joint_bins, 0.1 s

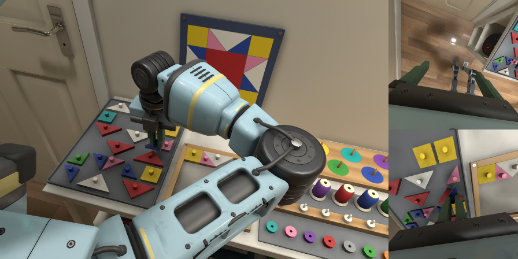R joints 123 53 -87 113 92 -92 65, 480 -249 72, 0 1 -100, -10 -100 -1, 10. L joints 145 50 -82 115 115 -106 70, 421 223 241, 0 0 -100, 0 -100 0, 110. Torso joints 326. Camera 29 -382 579, 71 6 -70, 14 -99 6

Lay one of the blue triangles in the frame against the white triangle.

127 139 130 127 127 127 116 1 128 128 128 128 128 128 128 255 128
